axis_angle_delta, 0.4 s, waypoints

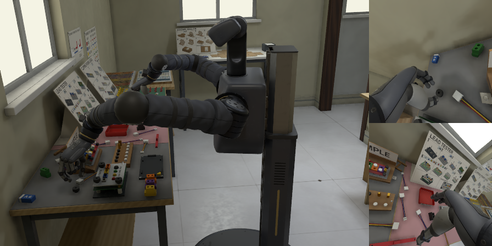R 489 -226 172, 0 0 -100, 97 -26 0, 96, tips 15 -12 123, 21 106 124, 4 106 125, -13 107 122, -28 104 102. L 604 263 64, 1 0 -100, -71 -71 0, 28, tips 15 -25 125, 24 -68 125, 6 -68 125, -10 -41 62, -22 -40 56. Base. Camera 35 1300 659, 15 -92 -35, -99 -15 -4

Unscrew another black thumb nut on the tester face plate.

right position: 0.0 0.0 0.0
left position: -2.8 -4.6 3.7; rotation: 0.01 0.01 -1.00 32.9; gripper: 2.7; thumb: 0.0 0.0 0.0; index: 0.0 0.0 0.0; middle: 0.0 -0.1 0.0; ring: 0.0 0.0 0.2; little: 0.0 0.0 0.2
base: 0.0 0.0 0.0
